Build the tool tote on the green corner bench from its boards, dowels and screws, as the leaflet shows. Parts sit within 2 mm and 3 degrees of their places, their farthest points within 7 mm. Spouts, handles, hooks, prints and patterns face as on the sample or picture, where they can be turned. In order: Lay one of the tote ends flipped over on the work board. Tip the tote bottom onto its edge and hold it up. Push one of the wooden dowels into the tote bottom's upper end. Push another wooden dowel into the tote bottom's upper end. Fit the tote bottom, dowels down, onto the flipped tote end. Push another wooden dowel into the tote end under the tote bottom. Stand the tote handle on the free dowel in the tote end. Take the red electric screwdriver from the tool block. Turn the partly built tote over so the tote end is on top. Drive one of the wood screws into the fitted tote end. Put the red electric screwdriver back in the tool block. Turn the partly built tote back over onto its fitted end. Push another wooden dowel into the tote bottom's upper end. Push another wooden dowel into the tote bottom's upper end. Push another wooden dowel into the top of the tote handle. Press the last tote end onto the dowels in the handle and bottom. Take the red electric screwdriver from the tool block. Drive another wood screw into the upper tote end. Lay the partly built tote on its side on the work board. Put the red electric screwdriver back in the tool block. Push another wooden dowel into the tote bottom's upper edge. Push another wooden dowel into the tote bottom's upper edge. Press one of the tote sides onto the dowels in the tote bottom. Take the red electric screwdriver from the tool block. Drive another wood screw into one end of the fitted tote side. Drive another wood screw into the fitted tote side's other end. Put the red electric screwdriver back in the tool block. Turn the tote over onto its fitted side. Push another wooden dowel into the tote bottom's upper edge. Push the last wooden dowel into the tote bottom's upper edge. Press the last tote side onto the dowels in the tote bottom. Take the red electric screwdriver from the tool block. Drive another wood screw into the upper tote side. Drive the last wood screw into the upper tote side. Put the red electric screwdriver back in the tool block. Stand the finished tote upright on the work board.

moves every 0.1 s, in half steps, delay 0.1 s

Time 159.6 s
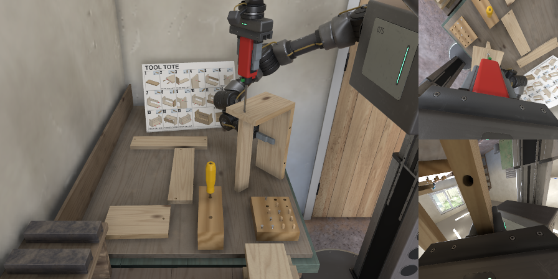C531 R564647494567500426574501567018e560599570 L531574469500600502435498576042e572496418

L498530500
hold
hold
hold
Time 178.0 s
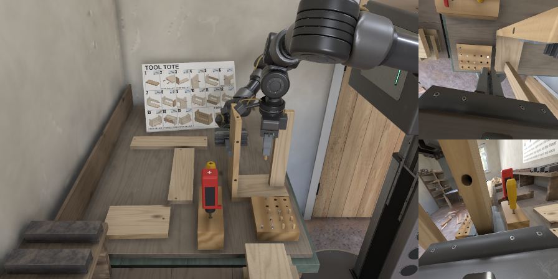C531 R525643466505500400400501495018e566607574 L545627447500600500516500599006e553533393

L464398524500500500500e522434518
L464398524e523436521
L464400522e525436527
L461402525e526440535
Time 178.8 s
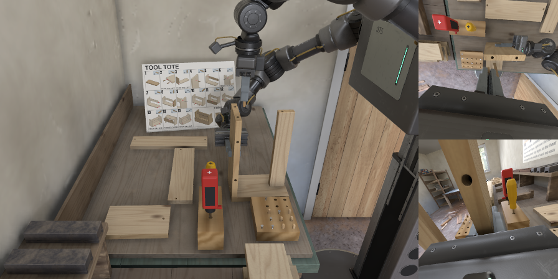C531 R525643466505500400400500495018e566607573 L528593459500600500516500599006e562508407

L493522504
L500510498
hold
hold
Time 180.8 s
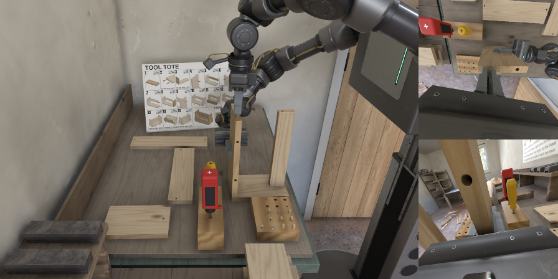C531 R525643466505500400400501495018e566607574 L525604461500600500516500599007e558516411

hold
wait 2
L500482500
L499466496
L499472486
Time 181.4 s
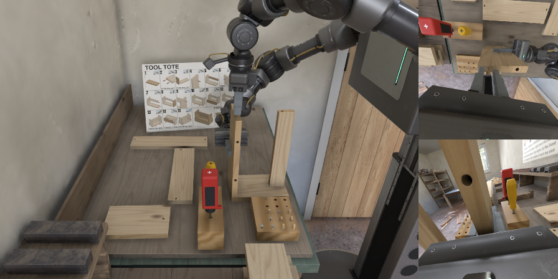C531 R525643466505500400400501495018e566607574 L525604461500600500516500599020e559515411

L496494474
L497516478
L498528490
L500532500
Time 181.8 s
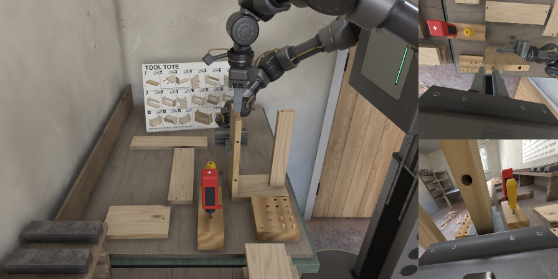C531 R525643466505500400400501495018e566607574 L525601457500600500516500599020e559514408

L500534500
L500538500
L500540498
L500536498
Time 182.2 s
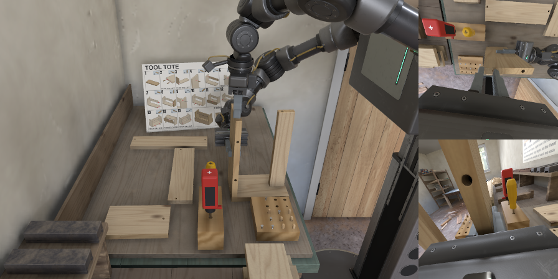C531 R525643466505500400400500495018e566607573 L525605457500600501516499599020e558517407

R500500500 L500532498
L500520498
L500506498
L500504500
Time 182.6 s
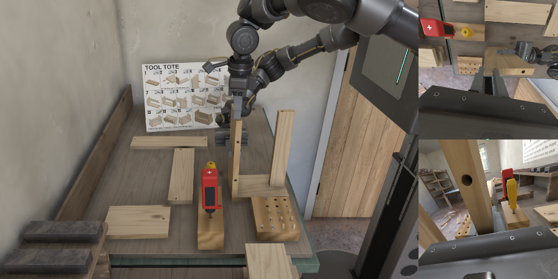C531 R525643466505500400400500495018e566607573 L525606457500600502516498599020e558517406

hold
L502504500
hold
hold
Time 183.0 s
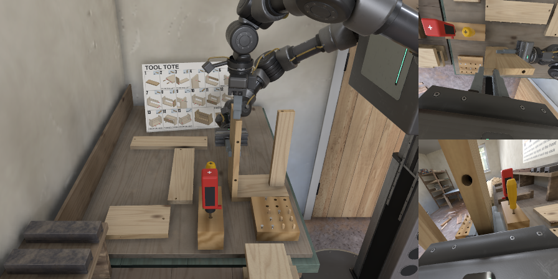C531 R525643466505500400400500495018e566607574 L525606457500600501516499599020e558517407

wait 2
L503488497500500500503
L510476490
L532478468e516472460
L557494444e515478431
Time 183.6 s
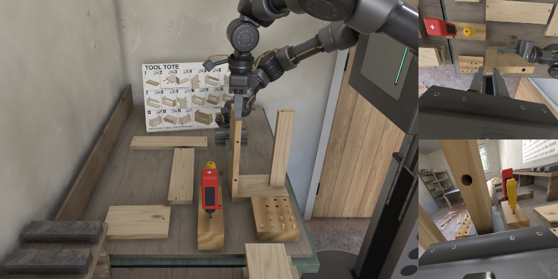C531 R525643466505500400400501495018e566607574 L525603456500600500516500599023e559515406

L565522434500502500500
L560548439
L547576455
L534594470
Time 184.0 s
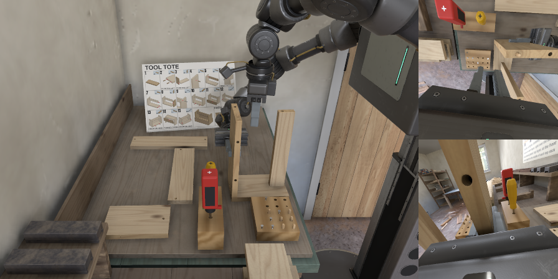C531 R525643466505500400400500495018e566607574 L536605446500600500517500599023e560514392

L525602476500502498500
L524602478
L523602476500502500500e479568490
L523602476e482570494
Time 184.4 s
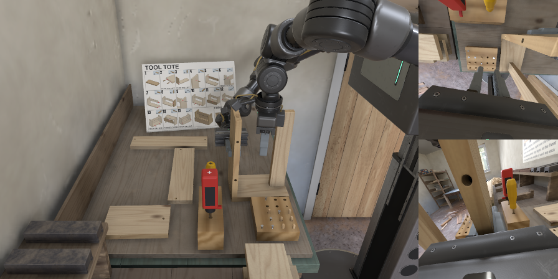C531 R525643466505500400400501495018e566607574 L543627439501600500518500598023e556527387

L524602478e484574493
L524602478500502500500e487578489
L520600481e490578492
L517594484e493572495
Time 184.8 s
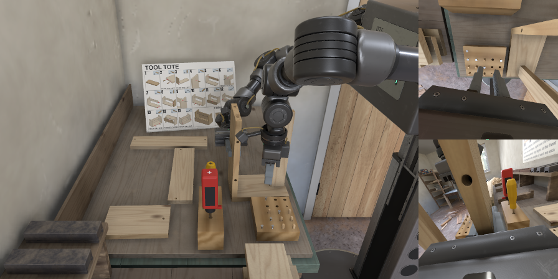C531 R525643466505500400400501495018e566607574 L548648434501600500519500598023e552542385

L510576492e496562499
L505556495e497556497
L502530500e500536498
hold
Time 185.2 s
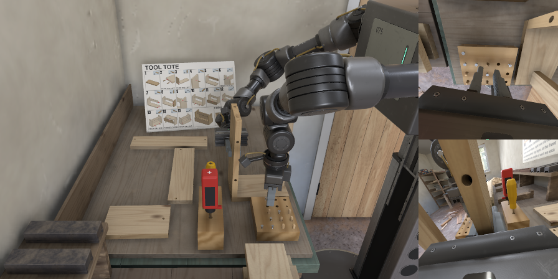C531 R525643466505500400400501495018e566607574 L550663432501600500519500598023e551556384

L500500500
hold
hold
L502516498
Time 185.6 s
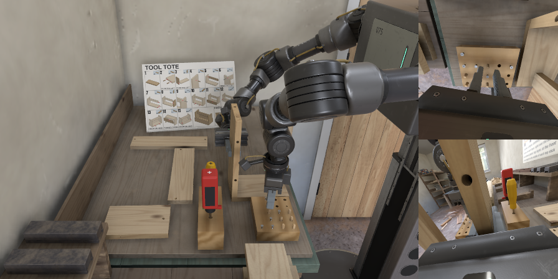C531 R525643466505500400400501495018e566607574 L550665432500600500519500598023e551557384

L502530498500500502500
L502538498
L500532500e503536495
L500522500
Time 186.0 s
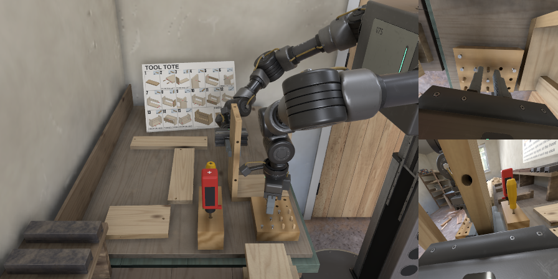C531 R525643466505500400400501495018e566607574 L550670432500600500519500598023e551561384

hold
hold
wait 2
L500500500500500500477
hold
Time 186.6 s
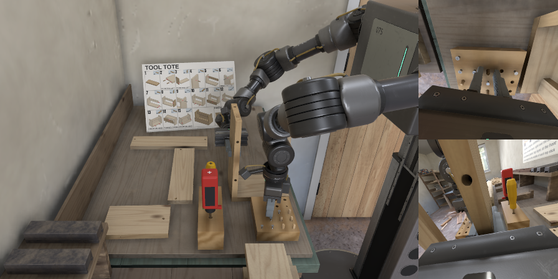C531 R525643466505500400400501495018e566607574 L550672432500600500519500598023e552565384

hold
hold
hold
hold
L502478500
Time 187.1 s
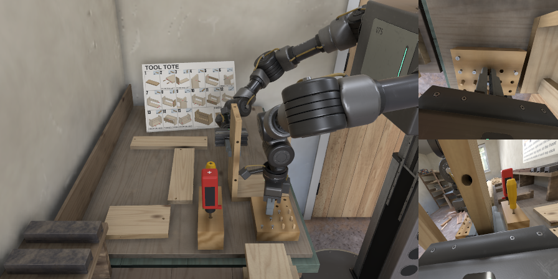C531 R525643466505500400400501495018e566607574 L550672432500600500519500598006e552565384

L500454500
L495430507
L490418519
L481408535
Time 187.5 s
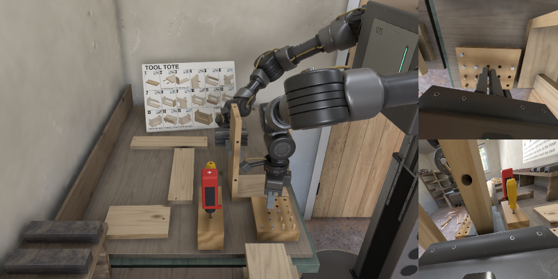C531 R525643466505500400400501495018e566607574 L550664432499600500519500598006e552559383

L474400549
L471396554e499418543
L471398554e504420544
L469396554e508424543
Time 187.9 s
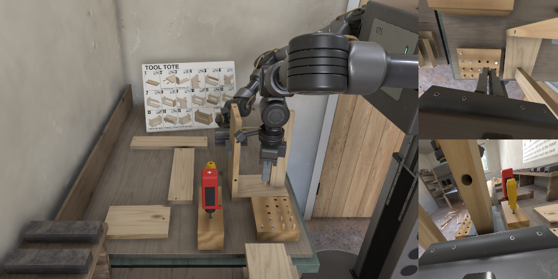C531 R525643466505500400400501495018e566607574 L545645441500600500519500598006e551544389

L471396554e512428542
L471398554
L469398554
L469396554
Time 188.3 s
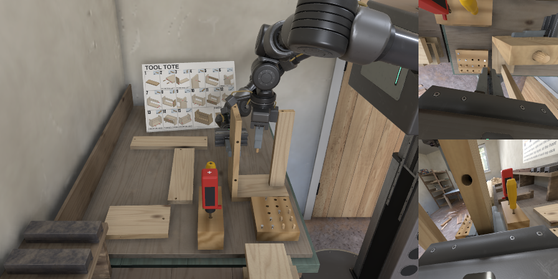C531 R525643466505500400400501495018e566607574 L540626450500600500519500598006e553529397

L469396554
L471398554e532428562
L470402556e539426573
L462426568e533452591
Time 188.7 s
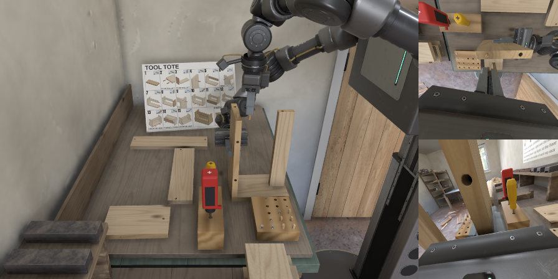C531 R525643466505500400400500495018e566607574 L534605461500600500519500598006e558516408

L458460577
L465500561
L479522533
L492522510
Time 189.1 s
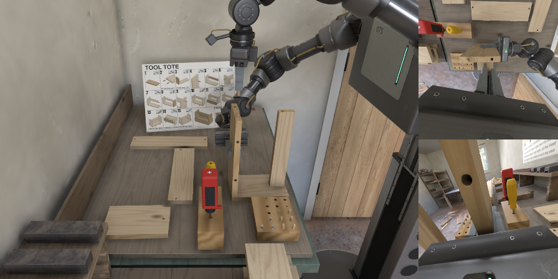C531 R525643466505500400400500495018e566607573 L526593477500600500519500598006e563511427

hold
L502502498
hold
hold
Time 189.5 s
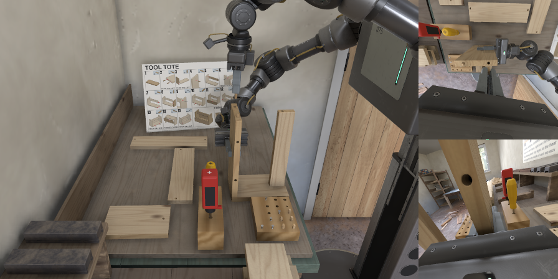C531 R525643466505500400400501495018e566607574 L525596478500600500519500598006e563513428

L498516502
L497530503500502498500
L497536503
L498530500500500500500
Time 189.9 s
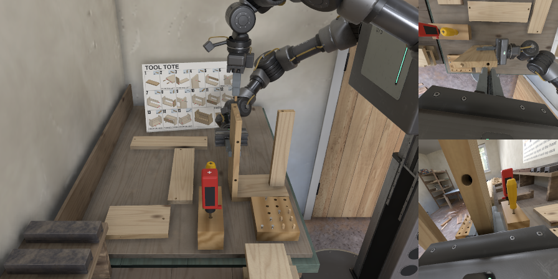C531 R525643466505500400400501495018e566607574 L525599478500600500520500598006e562515429

L500524498
L502518498
hold
L500504502
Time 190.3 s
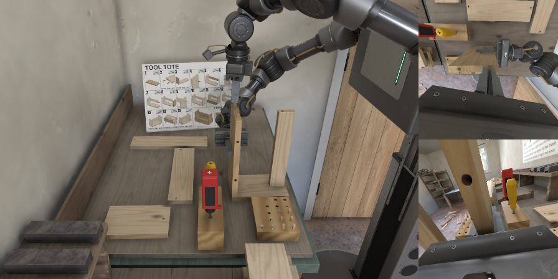C531 R525643466505500400400501495018e566607574 L524604478500600500520500598006e560519428

hold
hold
L500502500
L500502500500500500514
hold
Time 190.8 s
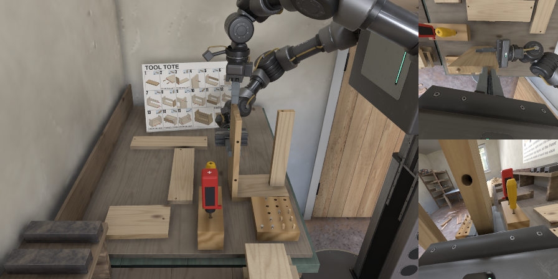C531 R525643466505500400400500495018e566607574 L524605478500600500520500598006e560519429

hold
hold
hold
hold
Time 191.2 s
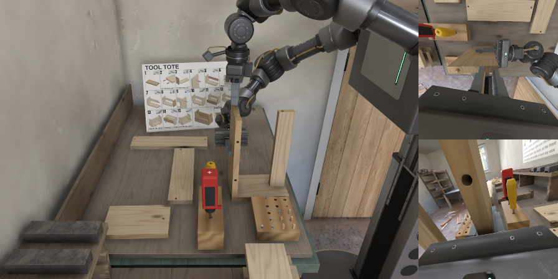C531 R525643466505500400400501495018e566607574 L524605478500600500520500598020e560519429

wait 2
L500480500
L499466496
L498472484
L496496474
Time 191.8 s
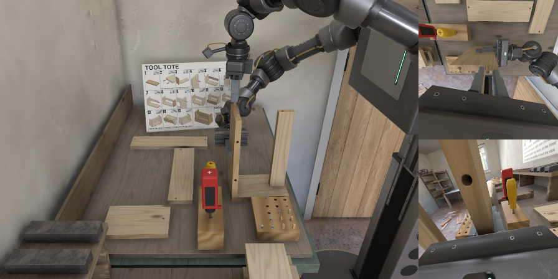C531 R525643466505500400400501495018e566607574 L524602478500600500520500598020e561517429

L495514479
L498526490
L500532498
L502534500
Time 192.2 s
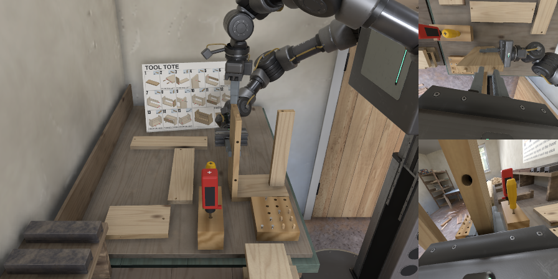C531 R525643466505500400400501495018e566607574 L524602475500600500520500598020e560517425

L500538500
L500542498
L500536498
L499532496
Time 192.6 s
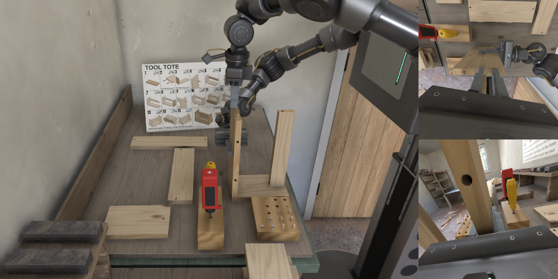C531 R525643466505500400400501495018e566607573 L524606475500600501519499598020e559519424

L498520498
L498508498
L500504498
hold
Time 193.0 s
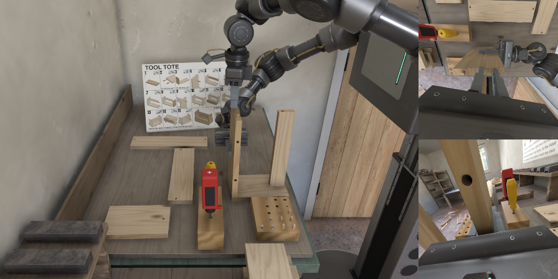C531 R525643466505500400400501495018e566607573 L524606475500600501519499598020e559519424

hold
L505490497498500500503
L515476495500500500503
L545476482500500500503
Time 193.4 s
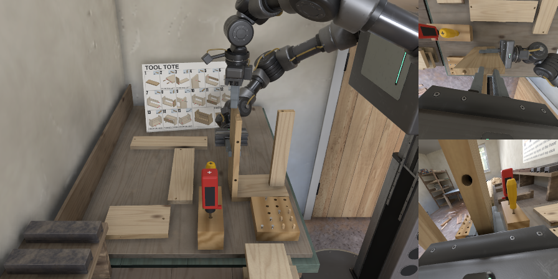C531 R525643466505500400400500495018e566607574 L524605475500600500519500598020e559519425

L576490466
L592510453500502500500e498484427
L591526449
L574550446
